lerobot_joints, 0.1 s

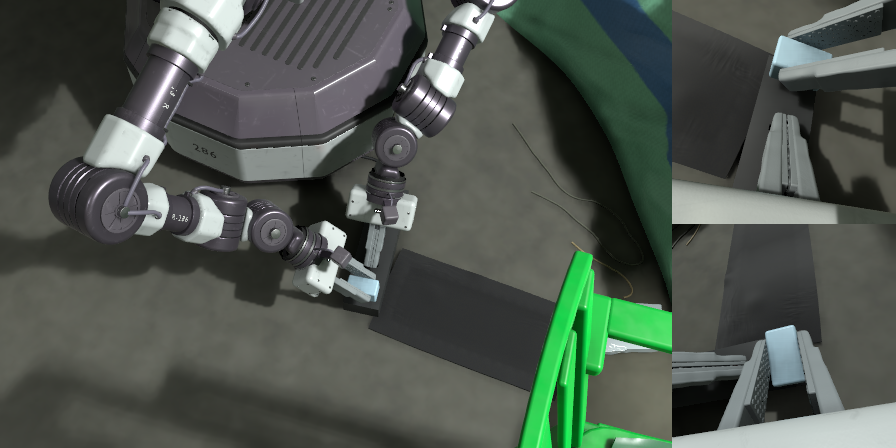R joints -21 77 -47 119 25 -23 -123, 364 -363 60, 73 16 -67, 21 -98 0, 29. L joints 56 -13 -109 77 -21 -29 -104, 344 -317 36, 14 -67 -73, -98 -21 0, 0. Torso joints 21. Camera 585 -922 1411, -21 42 -88, 90 44 -1
{"right_j1.pos": -20.6, "right_j2.pos": 76.9, "right_j3.pos": -46.5, "right_j4.pos": 119.2, "right_j5.pos": 25.4, "right_j6.pos": -22.8, "right_j7.pos": -122.5, "right_grip.pos": 28, "left_j1.pos": 55.7, "left_j2.pos": -12.7, "left_j3.pos": -109.3, "left_j4.pos": 76.6, "left_j5.pos": -21.2, "left_j6.pos": -29.3, "left_j7.pos": -103.6, "left_grip.pos": 0, "t1.pos": 20.6}

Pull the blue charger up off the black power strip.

{"right_j1.pos": -20.7, "right_j2.pos": 77.4, "right_j3.pos": -46.5, "right_j4.pos": 119.6, "right_j5.pos": 25.3, "right_j6.pos": -22.9, "right_j7.pos": -122.1, "right_grip.pos": 0, "left_j1.pos": 54.8, "left_j2.pos": -13.3, "left_j3.pos": -110.1, "left_j4.pos": 74.1, "left_j5.pos": -21.1, "left_j6.pos": -28.3, "left_j7.pos": -104.1, "left_grip.pos": 0, "t1.pos": 19.5}
